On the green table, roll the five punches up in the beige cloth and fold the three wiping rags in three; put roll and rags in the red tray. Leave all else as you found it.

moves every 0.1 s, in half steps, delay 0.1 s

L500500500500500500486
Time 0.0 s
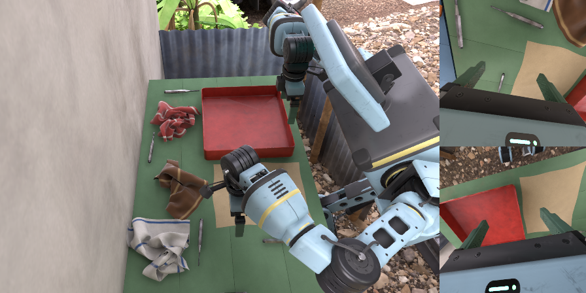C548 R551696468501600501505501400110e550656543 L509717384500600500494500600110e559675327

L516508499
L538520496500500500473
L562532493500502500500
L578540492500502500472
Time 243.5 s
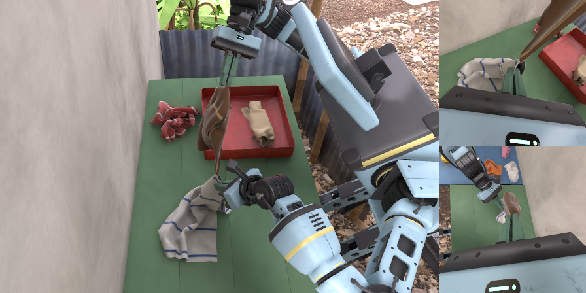C548 R499644430475573436407463494003e539648523 L495705400442562553568500573002e570684309

L499536484
L499534484
hold
hold
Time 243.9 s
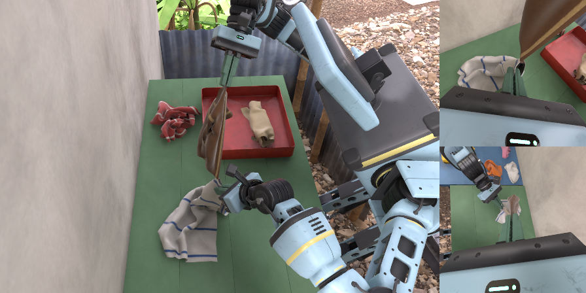C548 R499644430475572436407463494003e539648523 L495707399442562553568500573002e572685308

hold
hold
hold
hold
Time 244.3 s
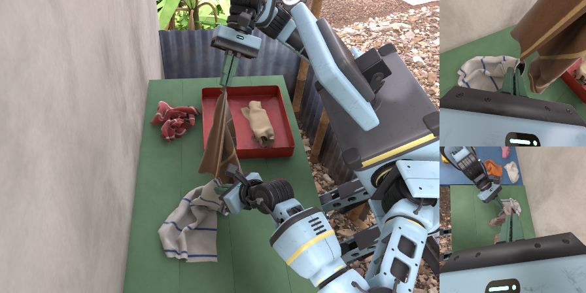C548 R499644430475572436407463494003e539648523 L495707399442562553568500573002e572685308

hold
L499528488
L499536482
L501534484
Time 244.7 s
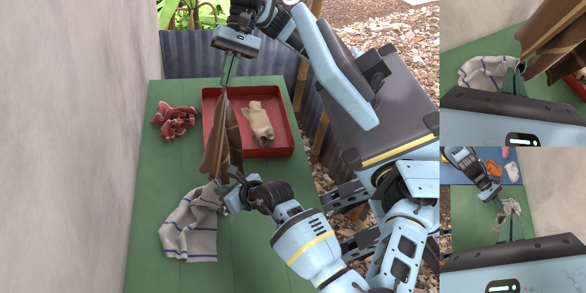C548 R499644430475573436407463494003e539648523 L496708398442562553568500573002e573686307

hold
L498526490
hold
hold
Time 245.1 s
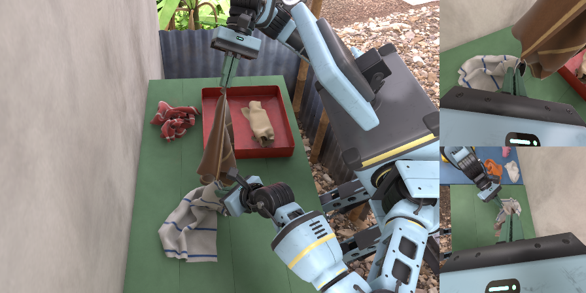C548 R499644430475573436407463494003e539648523 L496709398442561554568501573002e573687307

hold
hold
hold
hold
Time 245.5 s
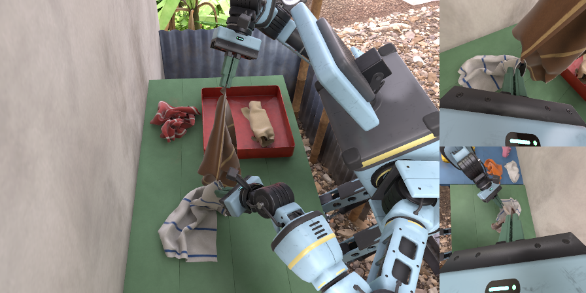C548 R499645430475573436407463494003e539648523 L496709398442561554568501573002e573687307

hold
hold
hold
hold
